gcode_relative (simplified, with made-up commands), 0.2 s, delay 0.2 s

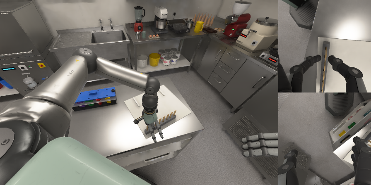R 377 -305 367, 0 0 -100, 0 100 0, 126, tips 0 -75 145, 23 74 147, 0 74 147, -23 74 147. L 434 117 112, -5 -5 -100, 58 81 -7, 15, tips 0 17 145, 23 -102 129, 0 -16 146, -23 -103 129. Base. Head 25 47. Camera 127 33 750, 61 29 -74, 43 -90 0

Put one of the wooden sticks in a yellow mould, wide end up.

T2 G91 G1 X-0.6 Y-0.1 Z-1.9 A0.0 B0.0 C0.0 S10.0
T2 M100 (thumb) 0.0 0.7 1.0
T2 M100 (index) 0.0 1.1 0.4
T2 M100 (middle) 0.0 -0.2 0.8
T2 M100 (ring) 0.0 -0.4 -0.1
